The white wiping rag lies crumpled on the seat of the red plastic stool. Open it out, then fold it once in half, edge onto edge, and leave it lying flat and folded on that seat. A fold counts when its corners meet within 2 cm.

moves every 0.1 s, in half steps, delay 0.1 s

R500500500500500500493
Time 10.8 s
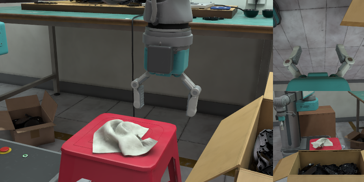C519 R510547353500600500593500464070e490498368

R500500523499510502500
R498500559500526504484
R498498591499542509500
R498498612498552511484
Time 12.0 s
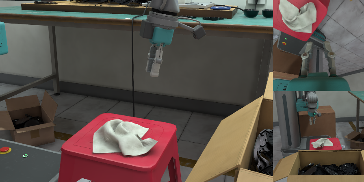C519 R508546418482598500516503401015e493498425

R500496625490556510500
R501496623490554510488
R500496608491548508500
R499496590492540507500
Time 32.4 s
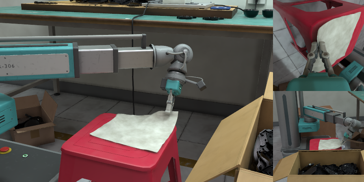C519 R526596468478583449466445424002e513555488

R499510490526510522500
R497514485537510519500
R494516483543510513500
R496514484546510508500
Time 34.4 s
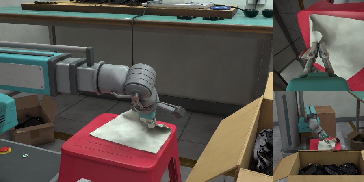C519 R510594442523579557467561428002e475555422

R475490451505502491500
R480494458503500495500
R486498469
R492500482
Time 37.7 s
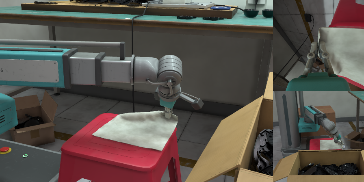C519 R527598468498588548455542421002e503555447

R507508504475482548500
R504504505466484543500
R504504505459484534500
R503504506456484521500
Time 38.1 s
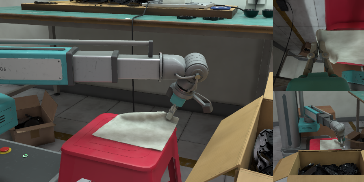C519 R528600469468591527456512411002e517555454

R503502506453484510500
R500500507452486503500
R499498506452488495500
R498496503453488485500
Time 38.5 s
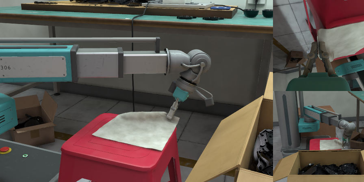C519 R528600470462591486467472410002e522555475

R497496505457486475513
R498494508466488476500
R501492510476490482524
R505486515476494493500
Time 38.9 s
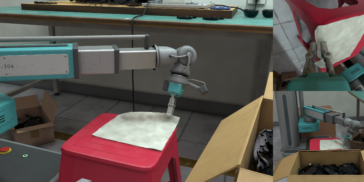C519 R528599472479589459469454417016e514555487

R506478517475498504514
R505474519473500507500
R503472515474500508500
R501482510484500507500
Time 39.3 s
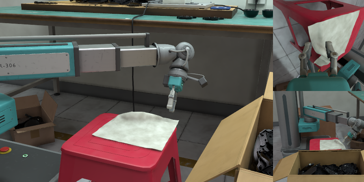C519 R529594475477580444471439426030e516555495

R501494503495500501500
hold
hold
hold
R486500476501500503489
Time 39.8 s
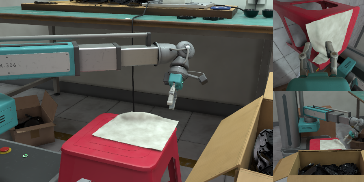C519 R529593476476576440472436429030e517555499

R470500453503502506479
R454502436508504507500
R443506430511504509483
R433512429517504507500
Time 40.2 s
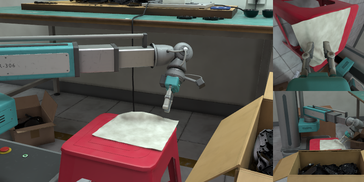C519 R522593465471578444474437427012e509555485

R429518438520504505493
R430518446520502498500
R436518451518502492500
R445520459531506499500
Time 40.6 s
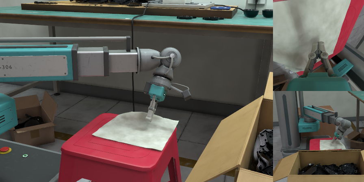C519 R506597452470585456473448419000e494555469

R454520467543510509500
R474518478552510507500
R489514487552508498500
R499510495536506490500
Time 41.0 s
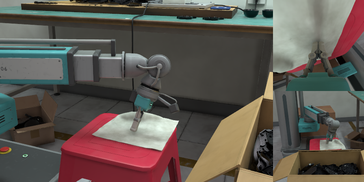C519 R498601445466593489468477408000e490555450

R498506499519504488500
R498504499509500492500
hold
hold
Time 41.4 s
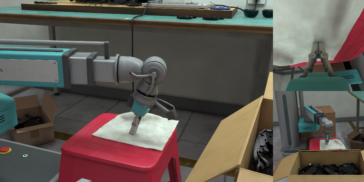C519 R498602445472596504465493406000e487555446

R505500519
R509500540
R512500555
R515500562
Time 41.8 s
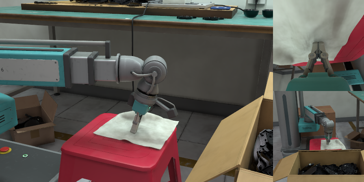C519 R499602450472596503465493406000e488555452

R518500566
R516500565
R512500555
R510502543
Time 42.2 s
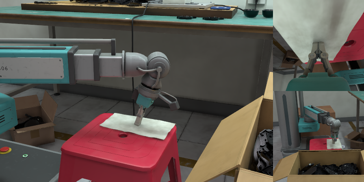C519 R502602464472596503465493406000e491555463

R507502525
hold
hold
hold
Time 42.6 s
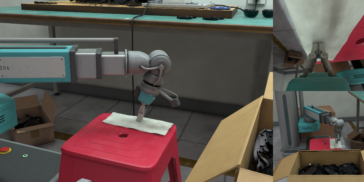C519 R503602468472596503465493406000e492555465

hold
R496500486
R492500470
R487500455
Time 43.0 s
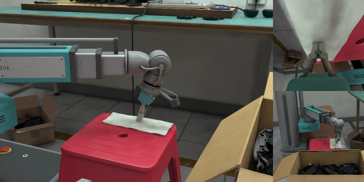C519 R503602466472596504465493406000e491555462

R485500450
R484500447
R483500446
R483500446
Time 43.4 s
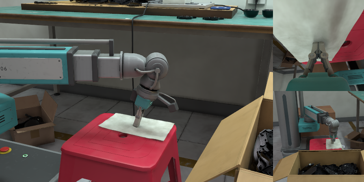C519 R500602455472596504465494406000e488555453

R483500449
R487500455
R489500463
R494500478
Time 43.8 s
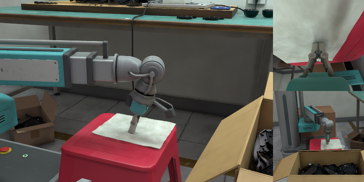C519 R497602445472596504465494406000e485555446

hold
hold
hold
hold
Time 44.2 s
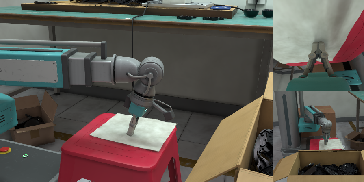C519 R496602444472596504465494406000e485555445

hold
hold
R500500496497496501500
R499500495500492500500
R498500492502490501500
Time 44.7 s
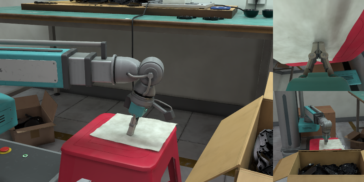C519 R496602443472596503467494406000e485555445

R496500491502488501500
R498500492500490500500
R499500495499492502500
R503494499497494512500
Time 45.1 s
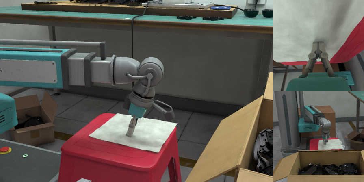C519 R496602442472596503475496403000e485555444

R505488503491496523500
R507490504479496516500
R507494508466496503510
R519494520457496494509
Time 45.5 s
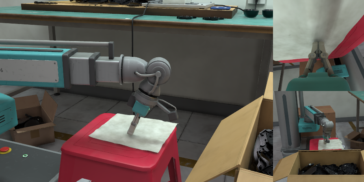C519 R496600442462592495478486403000e490555447

R536490534454496487516
R550486545458498485500
R558486552467502485514
R559488550480506498500
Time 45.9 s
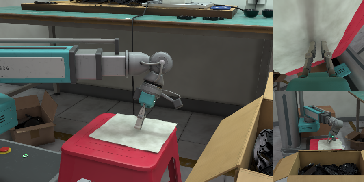C519 R505598451470588462477455414011e496555470

R556490546490508506524
R558490547484506495500
R556488551477500484524
R548490544480498486500
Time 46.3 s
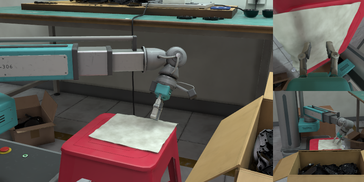C519 R518595462471583452472445422039e508555484

R539492536486498492518
R529494526490498497500
R520496521
R512498511498498499500
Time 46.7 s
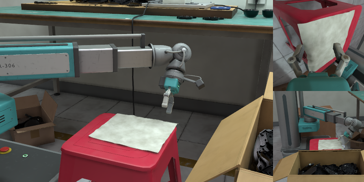C519 R526594469476579443470439427061e513555492

hold
R500498500500500500500
hold
R500500500
R500510500e499510497
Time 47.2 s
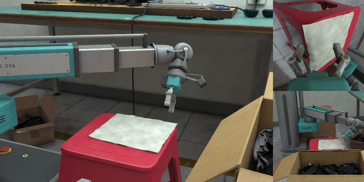C519 R527594470477578443471438427061e514555493

R500526500e499526497
R500542500e499538497
R500548500e499544497
R500544500e500544500
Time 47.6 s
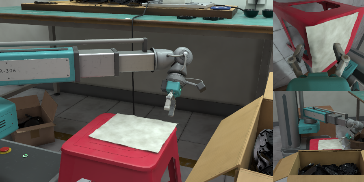C519 R527600470477579443470438427061e514563493

R500534500e500534500
R500516500e500516500
hold
hold
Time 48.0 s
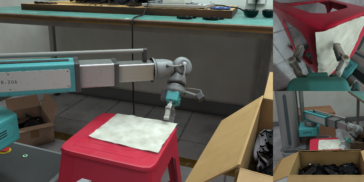C519 R527606470477579443471438427061e514568493

R497500482500502500500
R493500464500504500500
R490500464
R492500474
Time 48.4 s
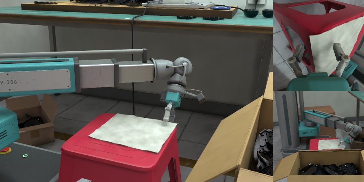C519 R526606465476579443469438428061e513567488

hold
R498500496
R500500500
hold
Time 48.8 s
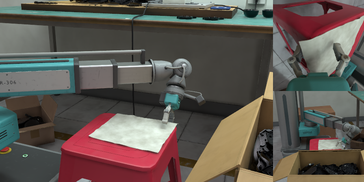C519 R525606463476579443469438428061e512567486

R500498500
R500490500e500490500
R500474500e500474500
R500462500e500462500
R500464500e500464500
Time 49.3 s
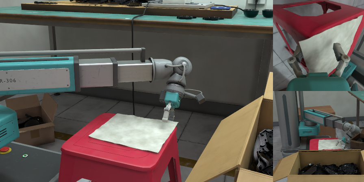C519 R525602463476579443469438428061e512563486

R500476500e500476500
hold
hold
hold
